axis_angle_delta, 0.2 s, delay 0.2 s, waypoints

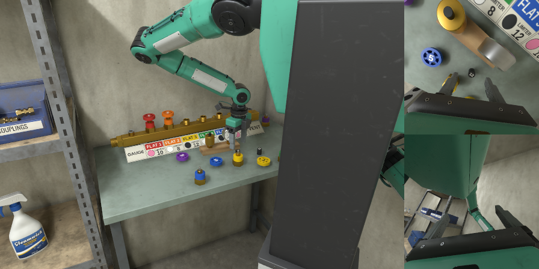R 158 25 331, -13 79 60, 90 -16 41, 110. L 366 363 60, 0 0 -100, 97 -23 0, 64. Base. Camera -581 -16 609, 77 45 -45, 49 -87 -2

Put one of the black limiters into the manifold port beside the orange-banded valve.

right position: 0.0 0.0 0.0
left position: 0.0 -0.1 -1.1; rotation: -0.03 0.00 -1.00 2.1
base: 0.0 0.0 0.0
